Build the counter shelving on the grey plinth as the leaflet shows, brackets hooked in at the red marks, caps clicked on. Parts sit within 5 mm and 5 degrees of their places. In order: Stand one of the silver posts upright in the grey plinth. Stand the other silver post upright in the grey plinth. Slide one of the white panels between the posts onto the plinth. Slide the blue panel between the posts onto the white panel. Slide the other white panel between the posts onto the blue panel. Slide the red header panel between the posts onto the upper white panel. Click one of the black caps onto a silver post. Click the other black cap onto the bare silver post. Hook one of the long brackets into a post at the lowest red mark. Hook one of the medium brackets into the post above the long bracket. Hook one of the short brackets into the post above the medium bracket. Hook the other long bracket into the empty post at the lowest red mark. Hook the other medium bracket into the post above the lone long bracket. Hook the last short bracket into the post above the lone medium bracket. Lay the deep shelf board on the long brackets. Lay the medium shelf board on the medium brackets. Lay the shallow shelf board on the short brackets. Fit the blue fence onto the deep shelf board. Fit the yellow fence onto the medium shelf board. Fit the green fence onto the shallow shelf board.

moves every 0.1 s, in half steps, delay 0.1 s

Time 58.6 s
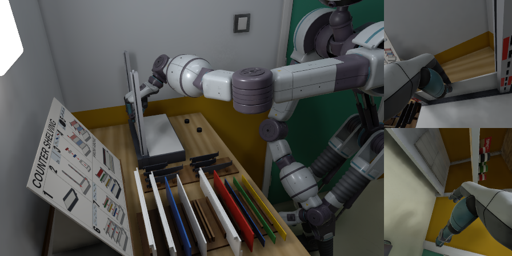C529 R607797525499573568400497502119t521486652i530630654m506630654e597685567 L436642521486599499584512552000t521450652i525434654m509444578e541583446

hold
L500502500
Lt509465483i507535481
Lt503487496i502513495
L500500500t500501500i500499500
hold
L499496499
L499480499t501500500i500500499
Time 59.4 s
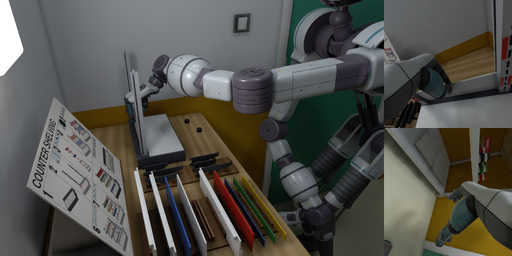C529 R607797525499573568400497502119t521486652i530630654m506630654e597685567 L436642521486599499584512552000t521453652i525432655m509444578e541583446

L500462500t501502499i500498499
L501456501t501505500i499494500m500501504
L501462501t501506500i499493500m500501508
L500480500t500504501i499496501m500501505
L499494499m500503506
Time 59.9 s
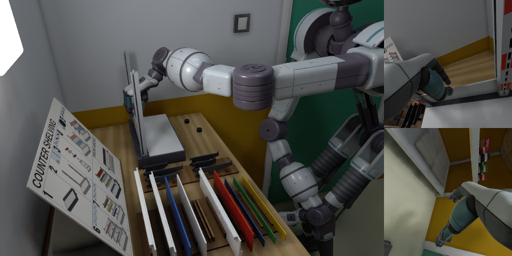C529 R607797525499573568400497502119t521486652i530630654m506630654e597685567 L436633521486599499584513552003t522458652i524425654m509445584e541579446

Lm500502505
hold
Lm499500503
Lm499499502
L504500499m500499502e500492497
